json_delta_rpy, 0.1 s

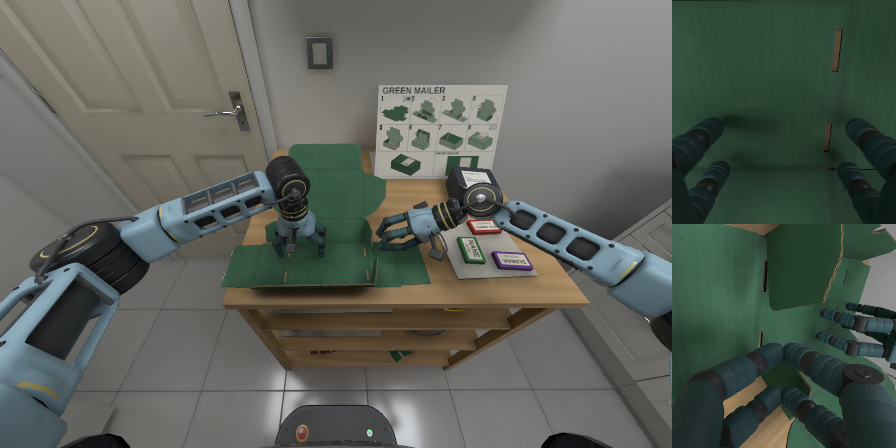R 485 -116 66, 9 77 -63, -14 63 76, 0, tips 19 -7 130, 19 6 130, -19 4 130, -19 -9 131. L 491 87 28, 5 0 -100, 0 100 0, 86, tips 19 52 131, 19 -51 131, -19 -50 132, -19 50 132. Base. Head 0 47. Camera 135 -1 502, 68 0 -73, 0 -100 0

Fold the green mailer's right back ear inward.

{"right": {"position": {"x": -4.4, "y": -3.9, "z": 10.8}, "rotation": {"roll": -3.4, "pitch": 1.9, "yaw": -0.5}}, "left": {"position": {"x": -0.5, "y": 0.2, "z": 0.6}, "grip": 0.78}}
